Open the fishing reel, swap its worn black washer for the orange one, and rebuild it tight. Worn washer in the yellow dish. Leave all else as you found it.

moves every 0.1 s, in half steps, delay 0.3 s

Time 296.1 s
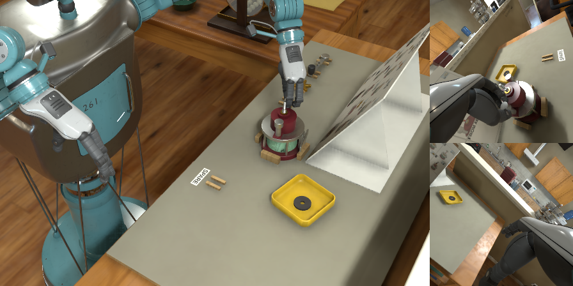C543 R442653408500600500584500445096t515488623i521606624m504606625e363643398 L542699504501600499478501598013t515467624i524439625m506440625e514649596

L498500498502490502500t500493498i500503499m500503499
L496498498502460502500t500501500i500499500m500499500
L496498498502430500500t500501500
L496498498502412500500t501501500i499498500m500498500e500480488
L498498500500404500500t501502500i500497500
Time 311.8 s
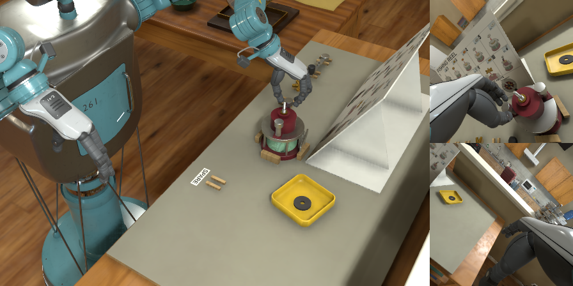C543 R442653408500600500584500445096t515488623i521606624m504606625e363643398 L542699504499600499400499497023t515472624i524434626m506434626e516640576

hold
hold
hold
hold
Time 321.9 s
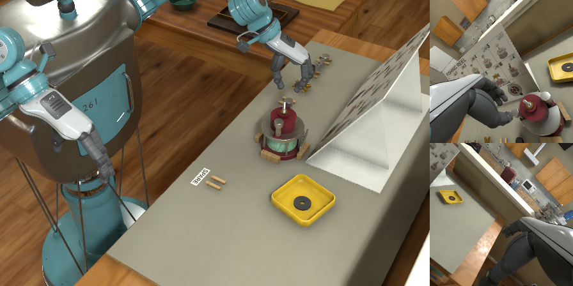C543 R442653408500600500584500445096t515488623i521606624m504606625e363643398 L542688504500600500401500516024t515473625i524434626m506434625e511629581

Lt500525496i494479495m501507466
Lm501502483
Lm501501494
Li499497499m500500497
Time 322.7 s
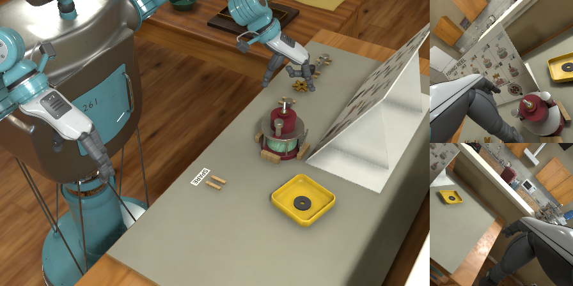C543 R442653408500600500584500445096t515488623i521606624m504606625e363643398 L542688504500600500401500516070t515512623i516397625m506457576e511629581

L519492555500510500500t500483501i500511501
L526494582500514500500t500488500i500512500
L530500597500518502500t500489500i500510500
L533502603500518500500t500488500i500511500
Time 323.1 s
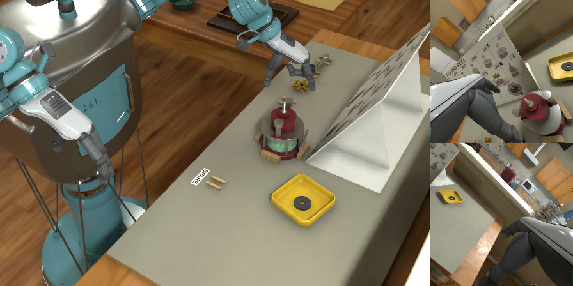C543 R442653408500600500584500445096t515488623i521606624m504606625e363643397 L543687508500600500402500519058t515502625i515403626m506456574e510631588

L535504605500518500500t500492500i500511500
L533514603500518500500i500509500
L532528599500518500500t500498500i500505500
L529548588502518500500t500498500i500503500
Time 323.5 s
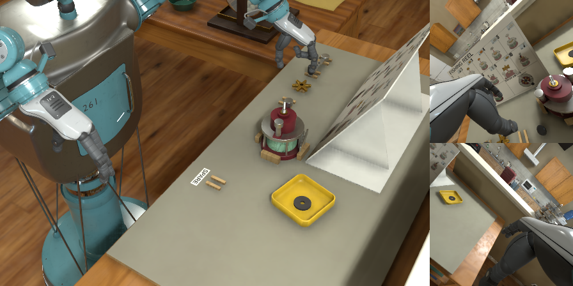C543 R442653408500600500584500445096t515488623i521606624m504606625e363643398 L549687528500600500405500531036t515487625i515417626m506456574e505643610

L526566576502518500500t500502500
L517586553502518500500t500495500i500507499m500500499
L510598532500518500500t500498500i500500499m500501500
L504588513500516500500i500499500m500501500
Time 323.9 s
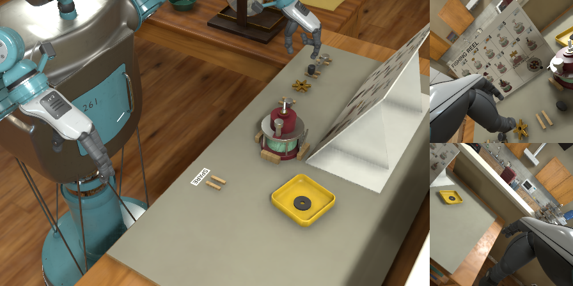C543 R442653408500600500584500445096t515488623i521606624m504606625e363643398 L555695548500600500410500544029t515484624i515424626m506456574e497658623

L501566504500510500500m500500501
L500536500500506500500
hold
hold
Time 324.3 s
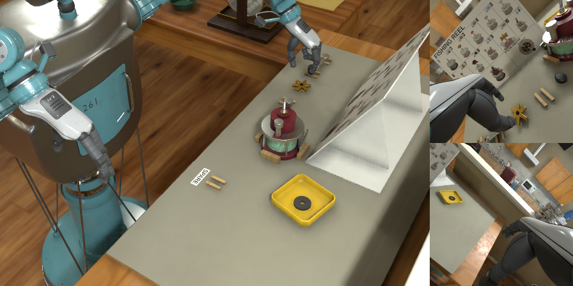C543 R442653408500600500584500445096t515488623i521606624m504606625e363643397 L557713554500600500416500554026t515482624i515425625m506457574e494664626

hold
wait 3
L500512498t500495500i500505500
L501524496
L500534498t500495500i500505500
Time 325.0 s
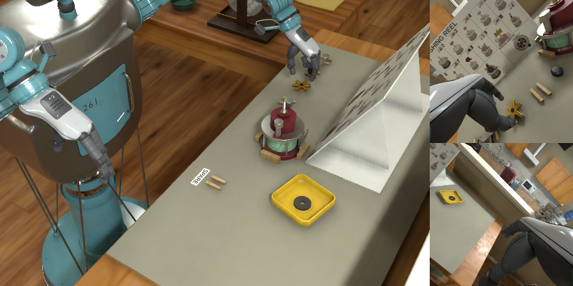C543 R442653408500600500584500445096t515488623i521606624m504606625e363643398 L557716554500600500417500556027t515482624i515424626m506457575e494664626

L500536498t500495500i500506500
L500528500t500496500
L500516500t500496500i500506500
L500506500500500498500t500499500i500502500
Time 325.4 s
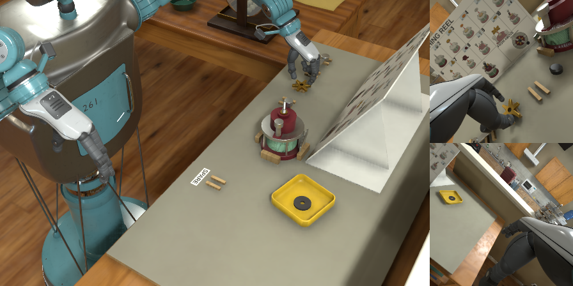C543 R442653408500600500584500445096t515488623i521606624m504606625e363643398 L557721554499600500417499556019t515477625i515429626m506457575e495664626

Lt500495499i500505499m500500499
Lt501490497i501509497m500500497
Lt501488497i502512497
Lm500500497
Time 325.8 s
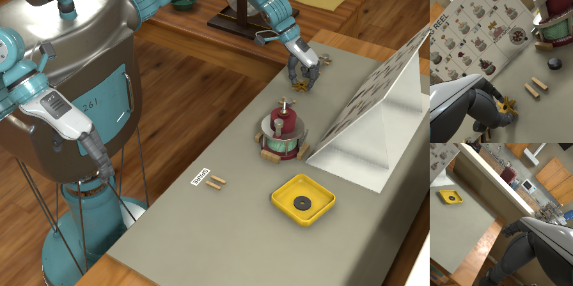C543 R442653408500600500584500445096t515488623i521606624m504606625e363643398 L558724553500600500417500556015t515475625i515433626m506457575e495664625

Lt500488497i501512497m500500497
Lm500500497
Lt501488497i501511497m500500497
hold
L500496500m500500497
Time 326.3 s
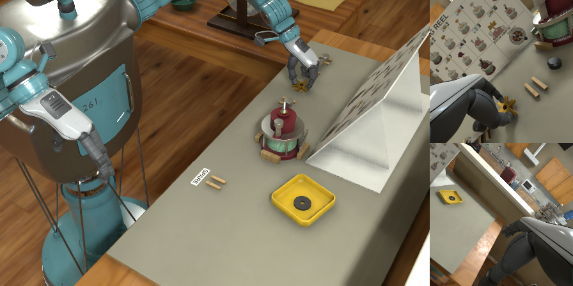C543 R442653408500600500584500445096t515488623i521606624m504606625e363643398 L557724553500600500417500556013t515473624i515435625m506456570e495664625

L500490500
L500484500m500500497
L500476500
L500454498m500499497
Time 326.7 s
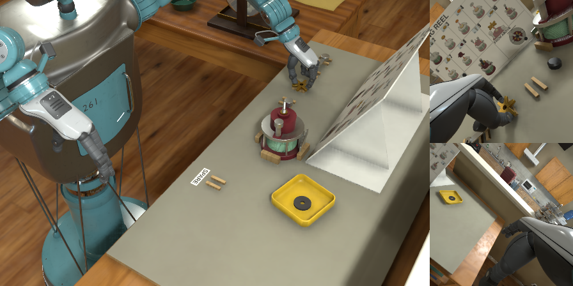C543 R442653408500600500584500445096t515488623i521606624m504606625e363643398 L557724553500600500417500556013t515473624i515435625m506456566e495664626

L500430498500498500500
L497408492500488500500
L494396481500476500500
L489396462500466500500
